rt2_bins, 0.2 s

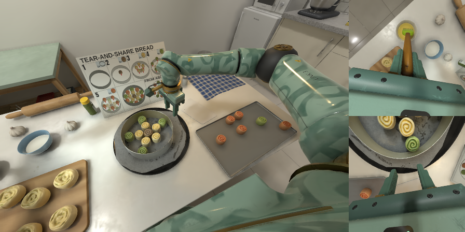R 513 -169 120, 1 1 -100, 97 25 1, 45. L 514 556 299, 23 16 -96, 64 -77 2, 19. Base. Head -23 51. Camera 159 -30 549, 57 -25 -78, -40 -92 0

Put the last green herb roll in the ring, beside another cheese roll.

0 114 96 126 129 128 99 143 128 128 128 128 128 128 233 128 128 128 128 128
